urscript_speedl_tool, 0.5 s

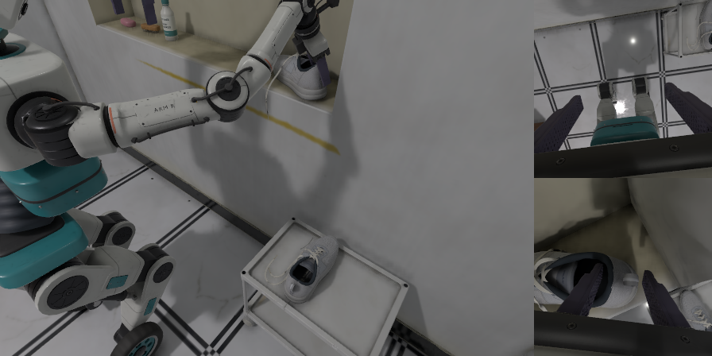R 173 378 880, 38 85 38, 34 25 -91, 62. L -331 211 830, 0 100 0, 79 0 -61, 128. Camera 1369, 1 68 73, 100 -2 0

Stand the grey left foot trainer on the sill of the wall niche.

speedl(in_tool([-0.002, -0.001, -0.075, -0.02, 0.00, -0.01]), a=5) # right
rq_move(132) # right
speedl(in_tool([0.000, 0.000, 0.000, 0.00, 0.00, 0.00]), a=5) # left
rq_move(0) # left
